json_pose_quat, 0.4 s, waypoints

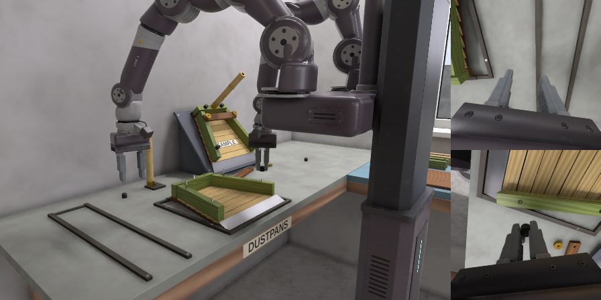R 308 -84 103, 0 -1 -100, 86 51 0, 16. L 453 345 140, 1 -1 -100, 24 97 0, 44. Base. Camera -307 820 388, 64 -74 -20, -75 -66 0
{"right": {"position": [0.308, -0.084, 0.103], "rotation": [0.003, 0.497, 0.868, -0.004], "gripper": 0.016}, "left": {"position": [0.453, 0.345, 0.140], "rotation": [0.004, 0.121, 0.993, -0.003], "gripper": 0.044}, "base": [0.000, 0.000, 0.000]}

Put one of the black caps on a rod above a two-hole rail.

{"right": {"position": [0.285, -0.050, 0.117], "rotation": [-0.003, 0.498, 0.867, -0.002], "gripper": 0.000}, "left": {"rotation": [0.004, 0.121, 0.993, -0.002]}}
